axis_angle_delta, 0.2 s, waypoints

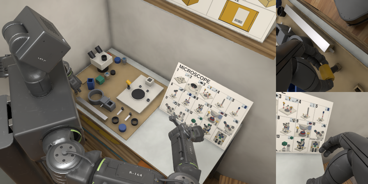R 550 -92 270, 0 31 -95, 100 -1 0, 55, tips 13 6 104, 20 73 105, 5 73 106, -8 34 55, -18 32 50. L 137 515 66, 3 48 -88, -44 80 42, 25, tips 12 -19 104, 20 -57 105, 5 -58 105, -8 -34 52, -18 -33 47. Base. Camera 149 -554 1278, 21 59 -78, 94 -34 0

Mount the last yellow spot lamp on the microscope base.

right position: 0.0 0.0 0.0; rotation: 0.95 -0.31 -0.01 0.1; gripper: 5.5; thumb: 0.0 0.0 0.0; index: 0.0 0.0 0.0; middle: 0.0 0.0 0.0; little: 0.0 0.1 -0.1
left position: 0.1 0.0 1.1; gripper: 1.0; thumb: 0.2 -1.7 -0.4; index: -0.1 0.9 -0.3; middle: 0.0 0.6 -0.2; ring: 0.0 0.0 -0.2; little: 0.0 0.0 -0.1
base: 0.0 0.0 0.0
